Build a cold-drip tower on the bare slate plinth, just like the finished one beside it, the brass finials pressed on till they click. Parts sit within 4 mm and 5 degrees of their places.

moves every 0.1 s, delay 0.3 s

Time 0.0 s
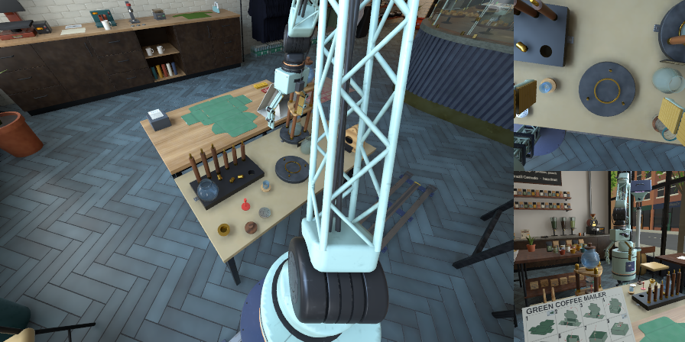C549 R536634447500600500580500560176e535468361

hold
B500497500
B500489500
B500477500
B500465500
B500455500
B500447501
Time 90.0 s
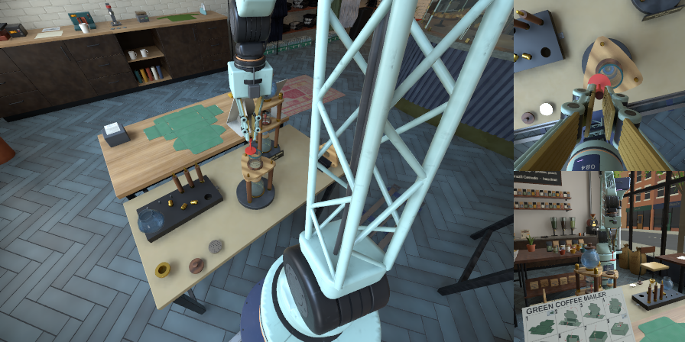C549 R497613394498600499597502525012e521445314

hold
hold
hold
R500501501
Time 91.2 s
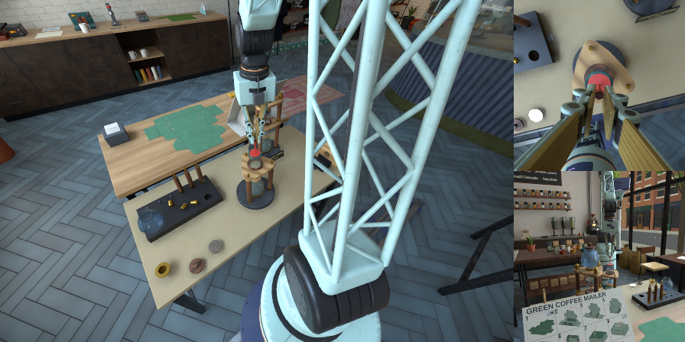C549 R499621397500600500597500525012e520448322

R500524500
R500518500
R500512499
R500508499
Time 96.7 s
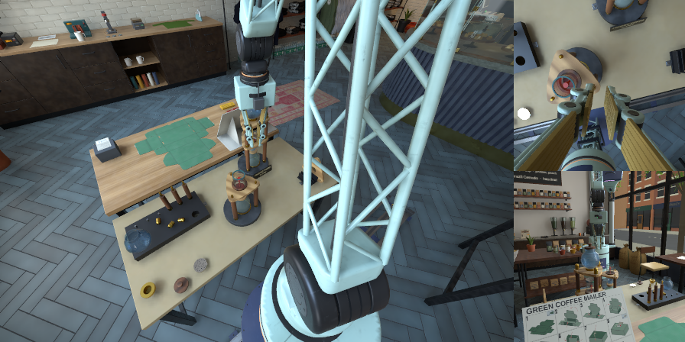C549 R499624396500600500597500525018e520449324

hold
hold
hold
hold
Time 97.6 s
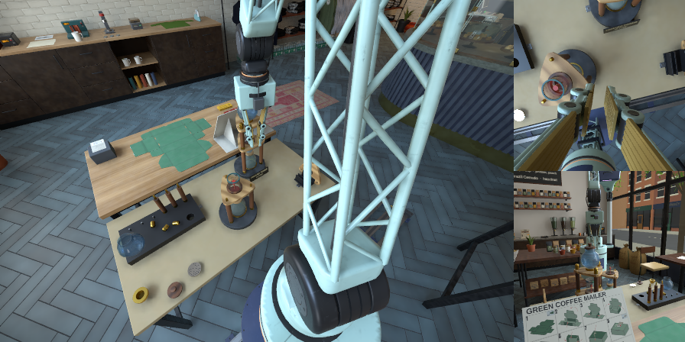C549 R499624396500600500597500525018e519449323

R472509484500498500517
R464519480500496500500
R461525476500495501529
R460528476499494501500
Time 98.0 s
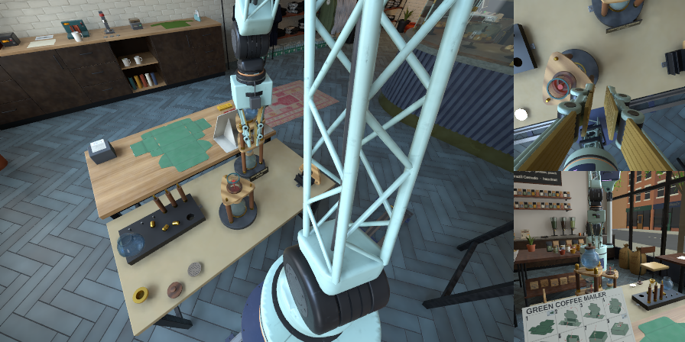C549 R493623393501600500597499525018e516448321

R460529476499493501530
R460530477499492502500
R462530475499492503514
R464531474499491503500
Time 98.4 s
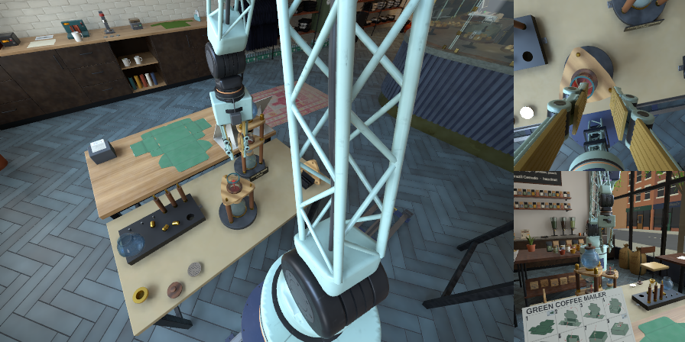C549 R477634384502600501594498533051e504452325

R465532471499491502515
R467532469499491502500
R470532468499490502500
R473532466499490503500
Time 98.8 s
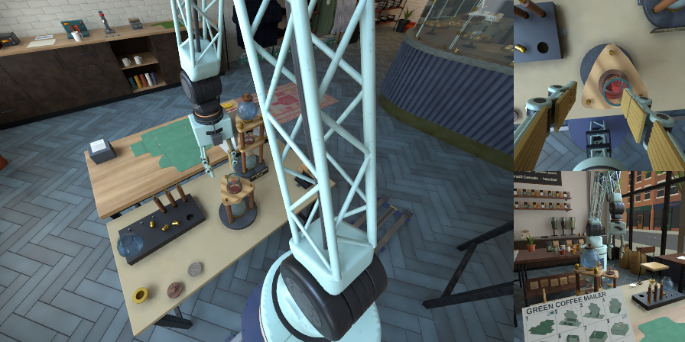C549 R461647373502600501590498544075e488458330

R475533463499490503500
R477533461499490502500
R479532460499489502500
R483531459498489502500
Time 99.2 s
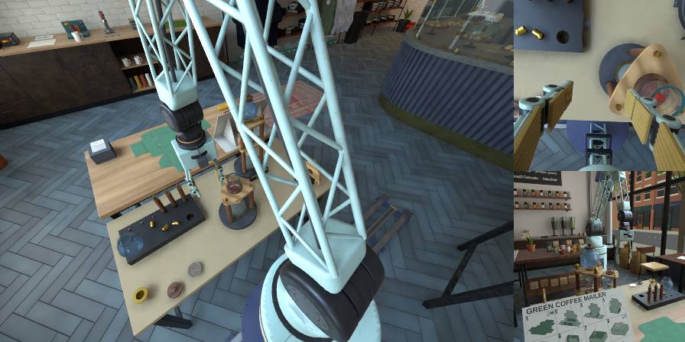C549 R448660360502600501583498556084e471465331

R486531458498490501500
R488531457499492501500
R489531457500491501500
R491532458500491500500
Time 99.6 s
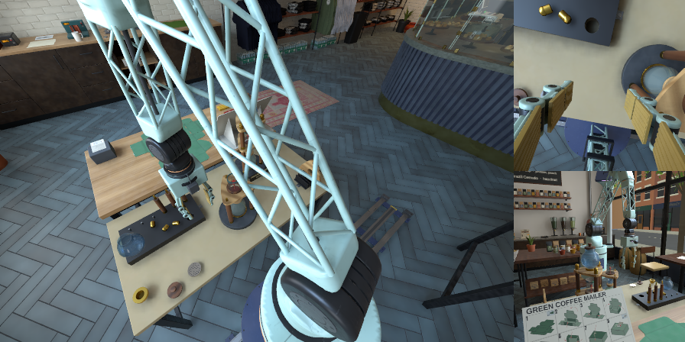C549 R441672345501600501574499568084e458472330

R490533459500492500500
R491536460499492501500
R492539463498492501500
R492542467498493501500
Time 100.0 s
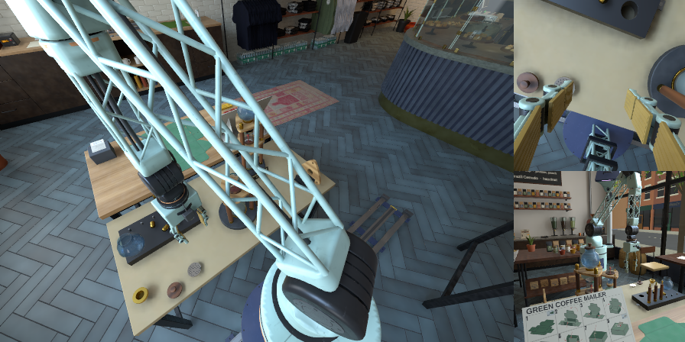C549 R436688325501600501563498577084e432487323

R493545472498494501500
R496545479498495501500
R498542486498497501500
R499532492499498502500
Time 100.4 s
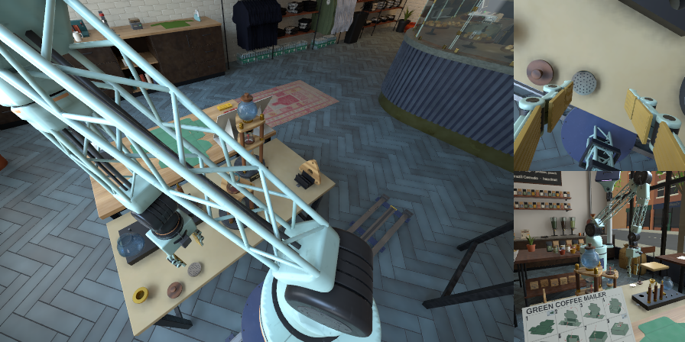C549 R432705310501600501555498584084e411506315

R499522497
R500511499499500501500
hold
hold
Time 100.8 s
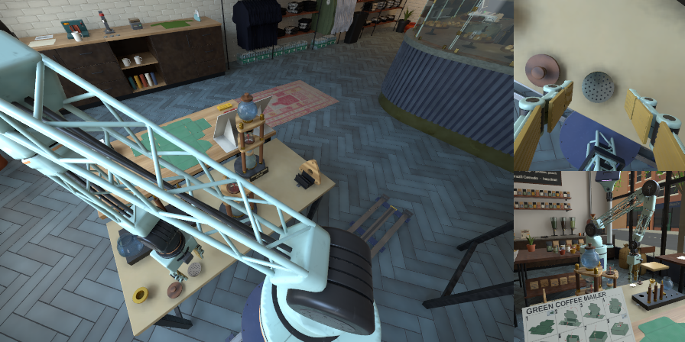C549 R431720304501600501551499586084e400523314

hold
R500507501
R500513501
R499516501
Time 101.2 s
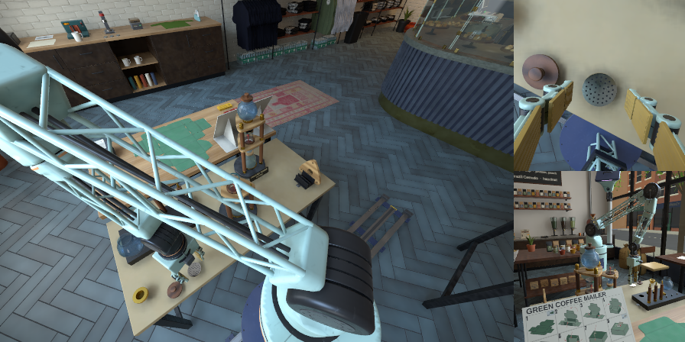C549 R431722304500600500551500586084e399524315

R499513500
R500507500
R500503500
hold
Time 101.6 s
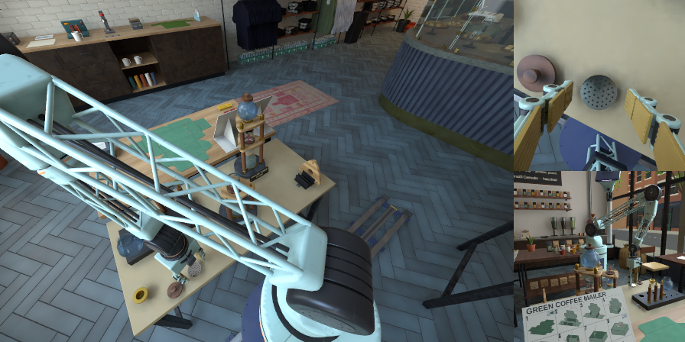C549 R431727305500600500551500586084e396531317

R500500500500500500460
R500500500500500500460
R500500500500500500460
R500500500500500500460
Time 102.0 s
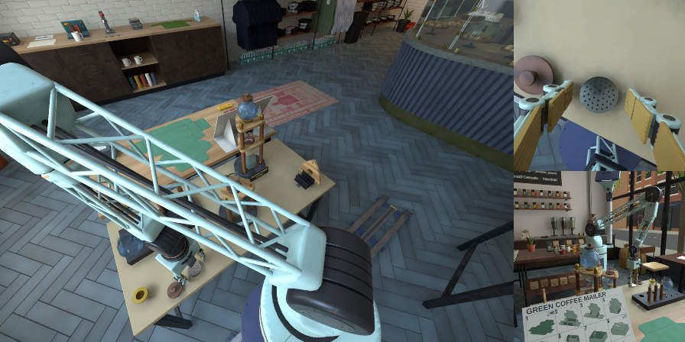C549 R431728305500600500551500586084e396532317

R500500500500500500460
R500500500500500500490
R500498500500500500490
R500491500500500500490
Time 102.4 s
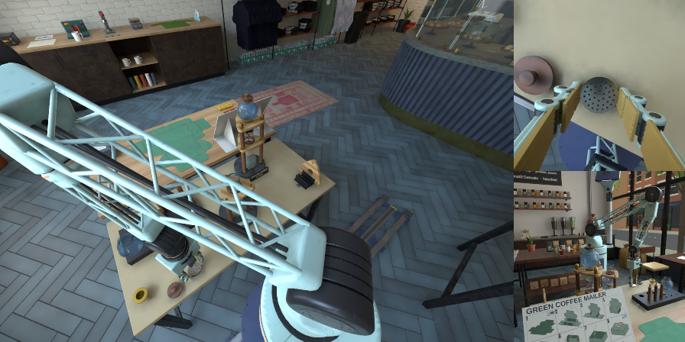C549 R431728305500600500551500586058e396532317

R501481501
R502468505
R502458511
R505452517
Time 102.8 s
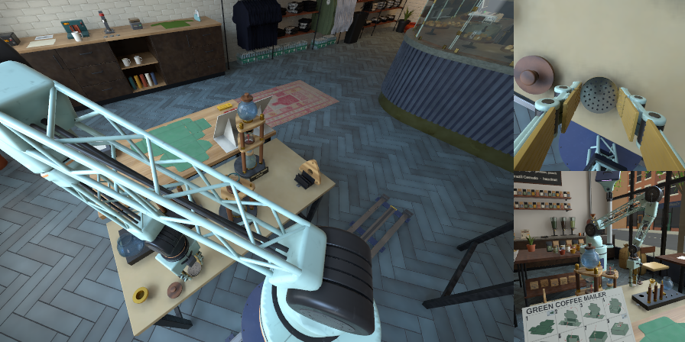C549 R431726305500600500551500586058e398527317

R506452524
R508455530
R509457535
R510461539
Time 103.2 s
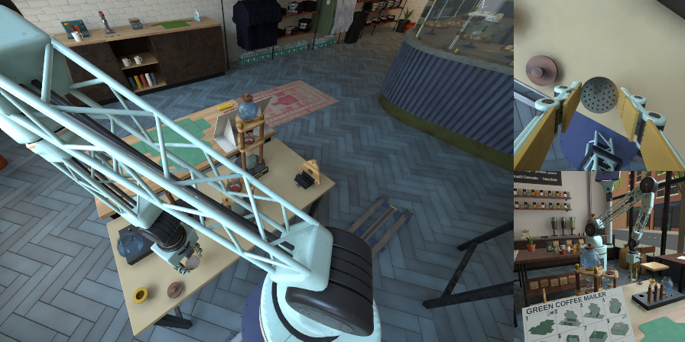C549 R432708310499600500551500586058e414505320

R511463542
R512465543
R513465542
R515465540
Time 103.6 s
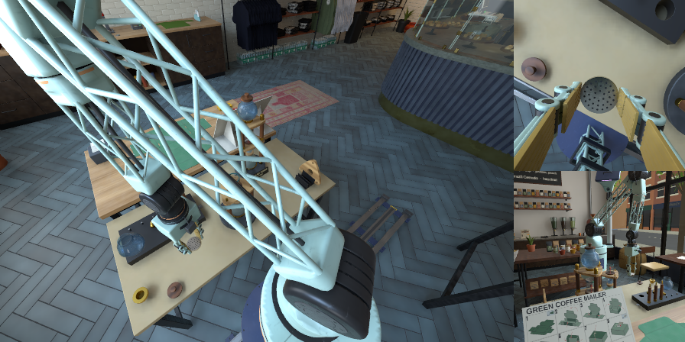C549 R436690325499600499551501586058e437486329

R517464539
R520463540
R524465539
R527466537
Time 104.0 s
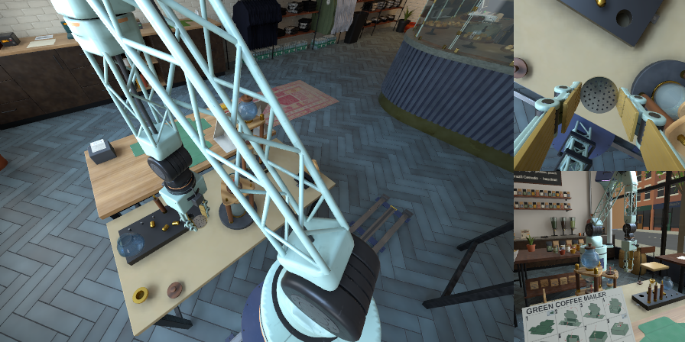C549 R443676342500600500551500586058e458472333

R530466535
R532466533
R533467532
R534471532
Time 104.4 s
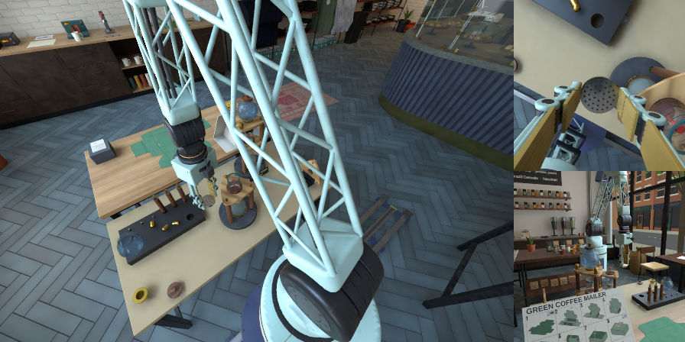C549 R453661357499600498551502586058e480462332

R533478531
R528491528
R522504521
R513514513
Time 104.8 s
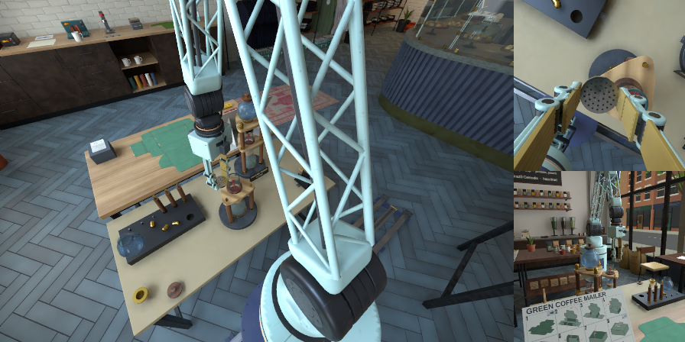C549 R466647371498600499551502586058e497455330

R506517506
R502511502
hold
hold
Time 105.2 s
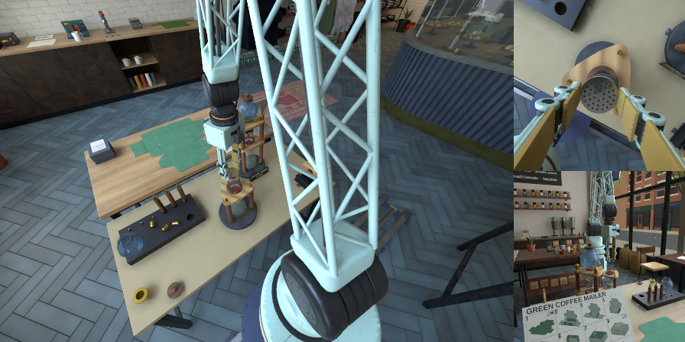C549 R474649378499600499551502586058e498458336

hold
hold
R500502500
R499503500
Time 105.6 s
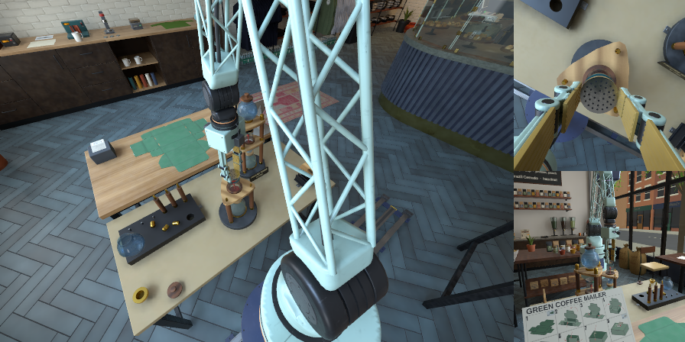C549 R475651378500600500551500586058e497458337

R499504500
R500504500
R500505500
R500505500
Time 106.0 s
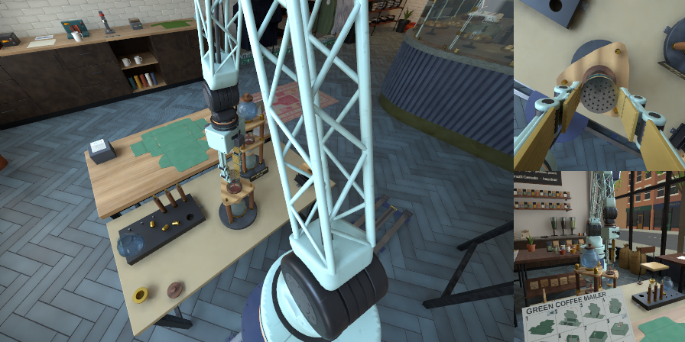C549 R474652378500600500551500586058e497459338

R500505500
R500505500
R500505500
R500504500
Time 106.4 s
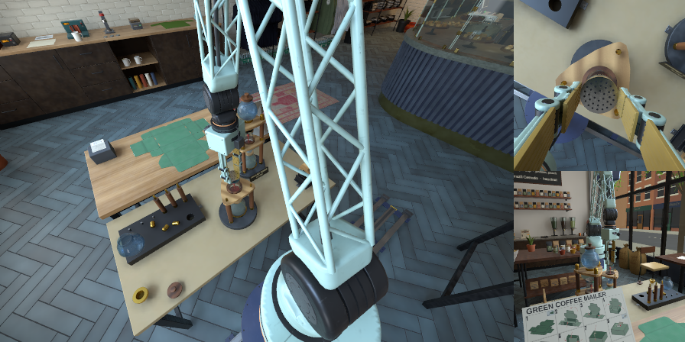C549 R474654378500600500551500586058e496460340

R500503500
R500500500
hold
hold
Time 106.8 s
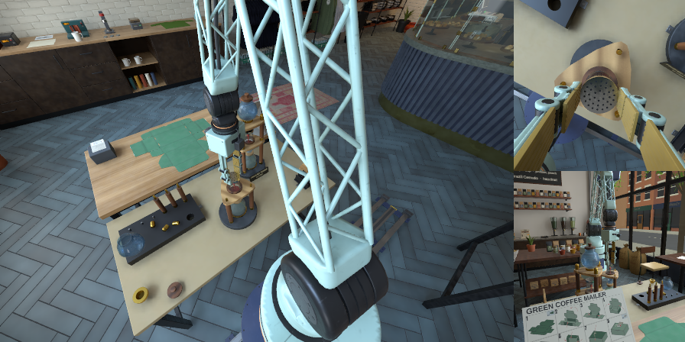C549 R474655378500600500551500586058e495461341

hold
hold
hold
R500500500500500500519
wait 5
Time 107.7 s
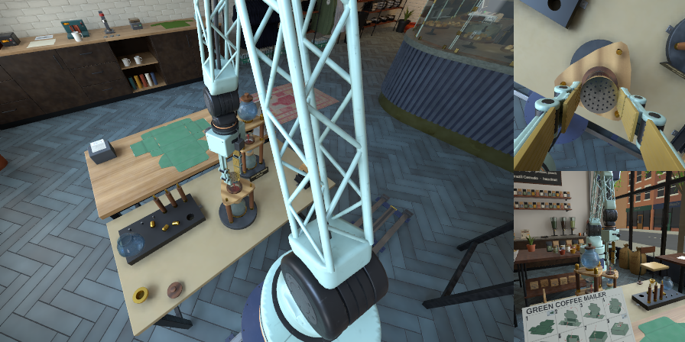C549 R474655378500600500551500586061e495461341

R500497500
R499490500
R495486501500498500500
R485488502500494500500
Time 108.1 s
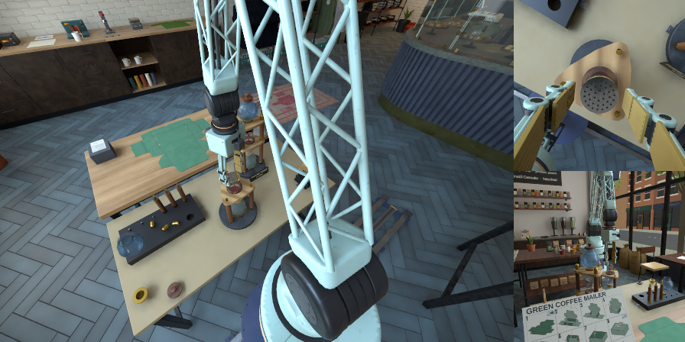C549 R474655378500600500551500586077e495461341

R475495504500490500492
R466502506500485500500
R462508507500482500486
R461511508500481501500
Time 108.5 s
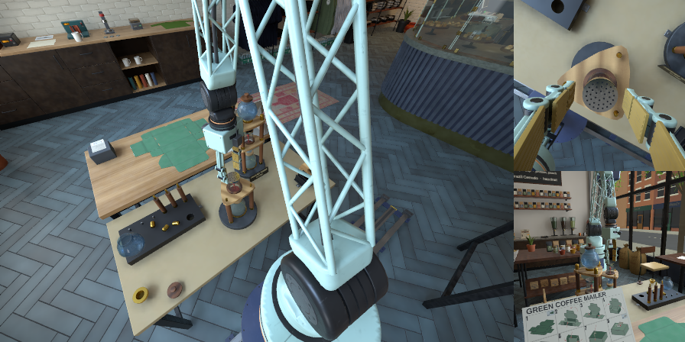C549 R470651379500600500546500589077e494459336

R462512506500482501488
R462514506500482502500
R457517507500484502491
R453519509500489502500
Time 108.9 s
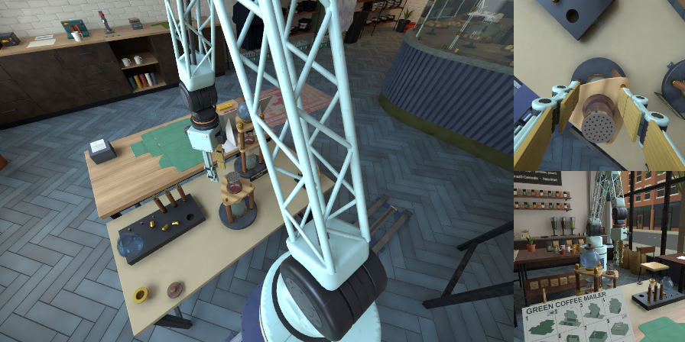C549 R455654382501600500522500598060e483464340

R450520509501494502497
R449521509
R449522508
R449522508
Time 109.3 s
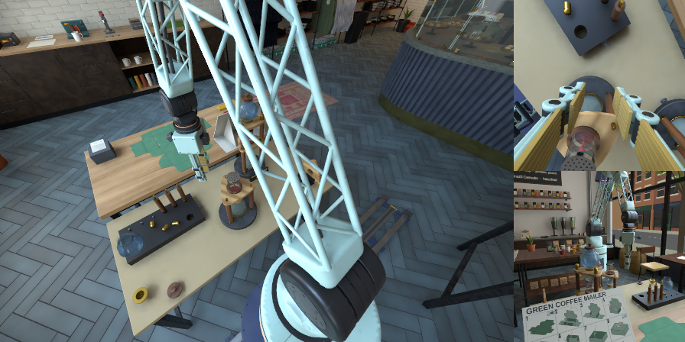C549 R436661385501600499502501600044e469473344

R452523508
R456522508
R463521507
R474517505
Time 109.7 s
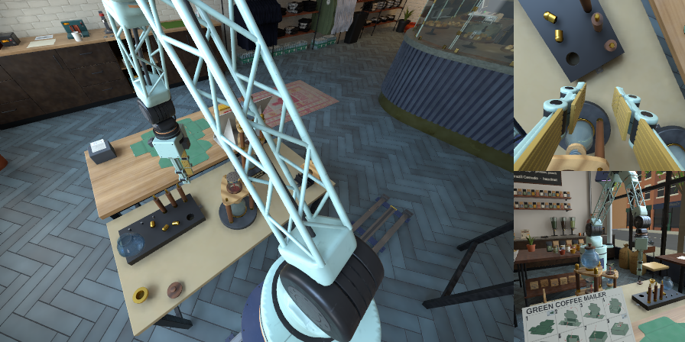C549 R415670389502600500501500600044e453485348

R486513502
R494506501
R499502500
hold
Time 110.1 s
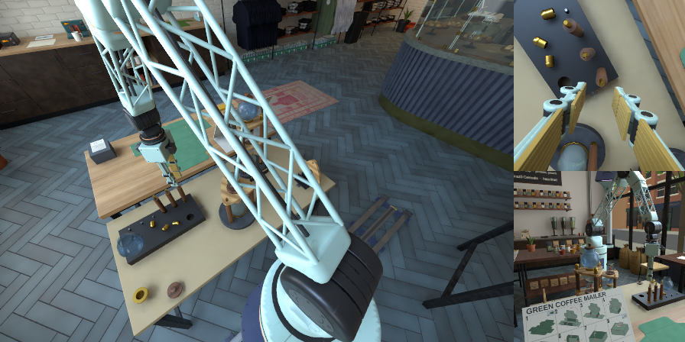C549 R401678391502600500501500600044e445493350

hold
R500507501
R500514501
R500524501
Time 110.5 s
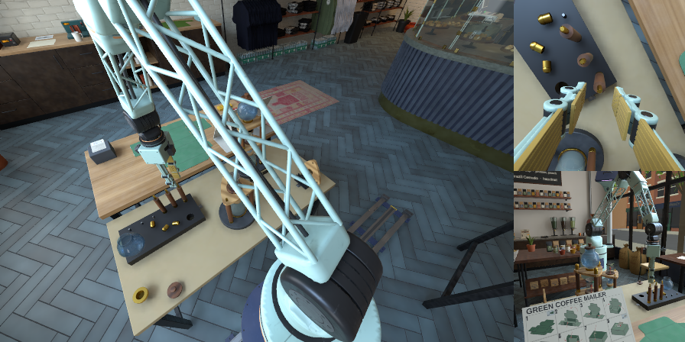C549 R401679391500600500501500600044e445493350

R500529500
R500532500
R500530500
R501523500
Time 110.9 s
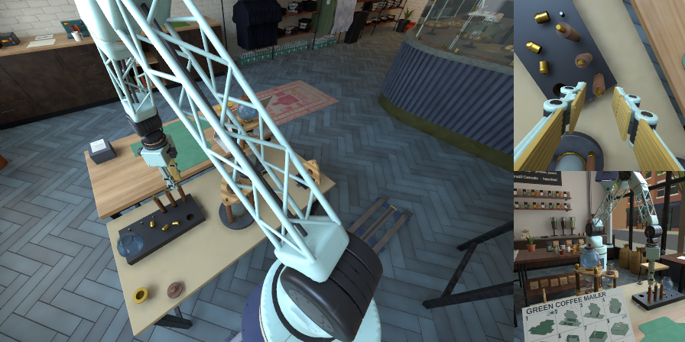C549 R401686392500600500501500600044e441499354

R500516500
R500509500
hold
hold
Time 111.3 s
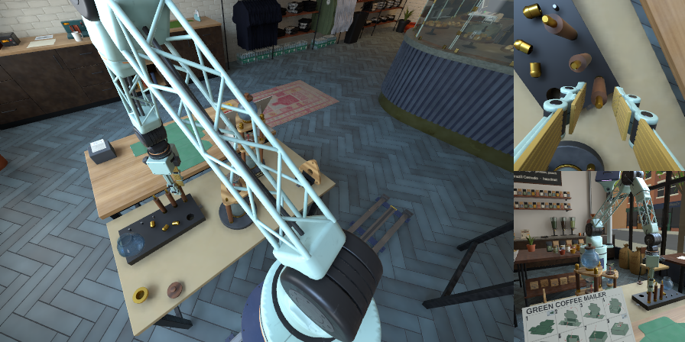C549 R401698392500600500501500600044e437506358

R500499500500500500460
R500500500500500500460
R500500500500500500460
R500500500500500500464
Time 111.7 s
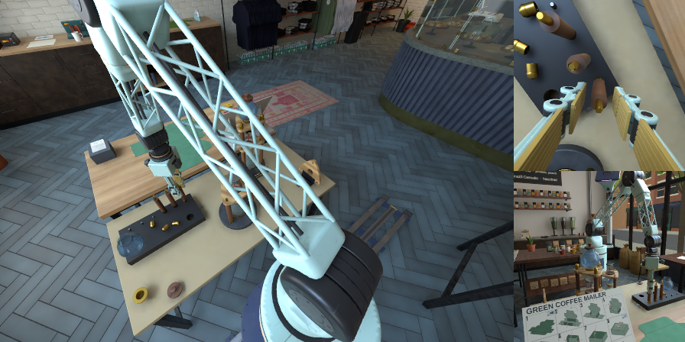C549 R401699392500600500501500600044e437507358

hold
hold
R500498500
R500491500
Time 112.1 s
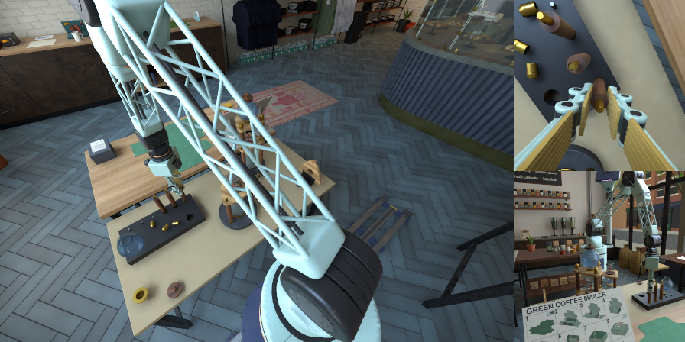C549 R401699392500600500501500600023e437507358

R500484500
R501479500
R504478500
R512476500
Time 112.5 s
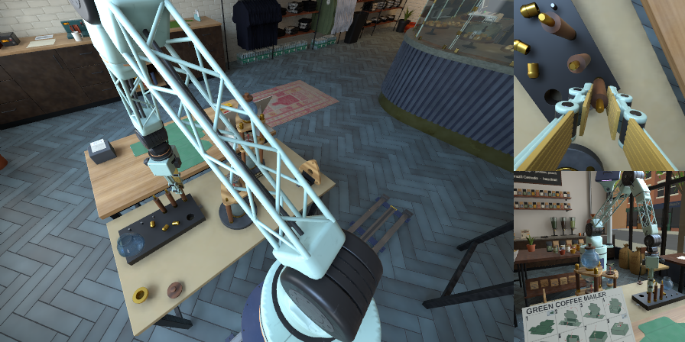C549 R401696392500600500501500600022e438504357

R521472501
R532468501
R540464502
R543463502
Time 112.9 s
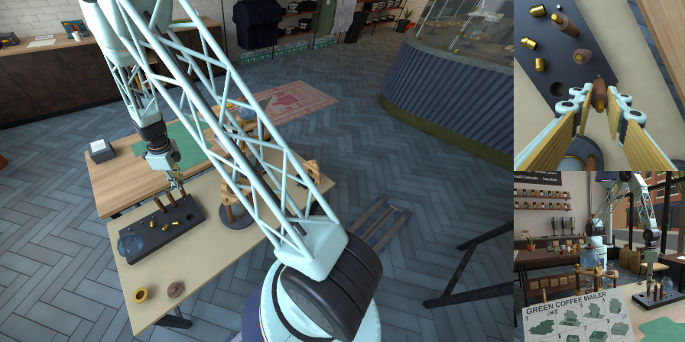C549 R405685392499600501501499600022e445496354

R544463502
R544464501
R544464501
R544465502
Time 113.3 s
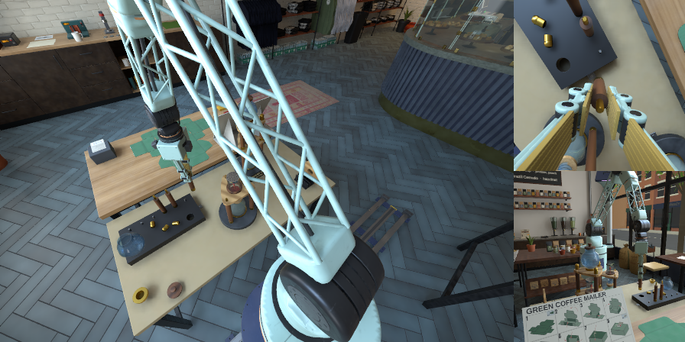C549 R423670392498600501501499600022e461481350

R545465502
R546466502
R546468502
R543474501
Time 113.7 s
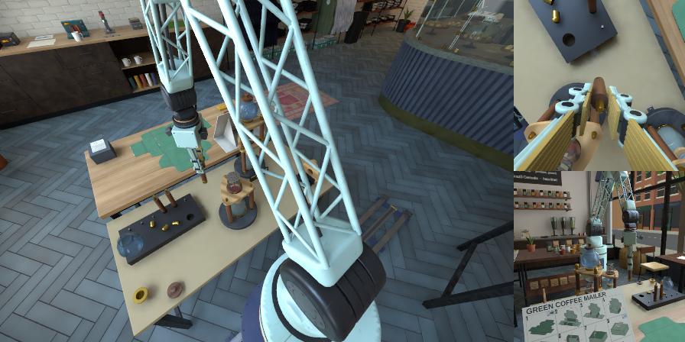C549 R441655393498600501501499600022e479469344

R537481501
R525494501
R515503501
R506505501
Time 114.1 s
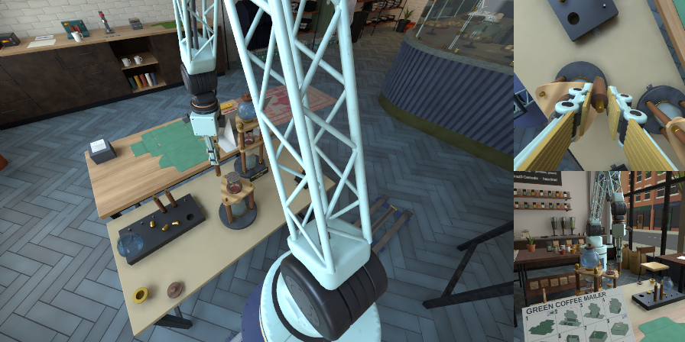C549 R459644393498600501501499600022e493460338

hold
R500500500
hold
hold
